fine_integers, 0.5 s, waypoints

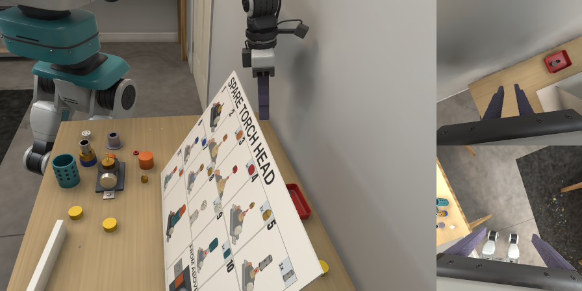R 439 -30 279, 0 0 -100, 0 -100 0, 128. L 182 744 107, 1 18 -98, 97 24 5, 30. Base. Camera 880 829 547, -75 -21 -63, -32 95 6
43884,-2959,27886,-31409,-3,10,12800,18246,74415,10730,-18624,-23919,-2242,2970,0,0,0

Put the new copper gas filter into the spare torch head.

43897,-2966,27879,-31409,-2,11,12800,15377,72671,7871,-15667,-26326,-688,2970,-4,-10,-2
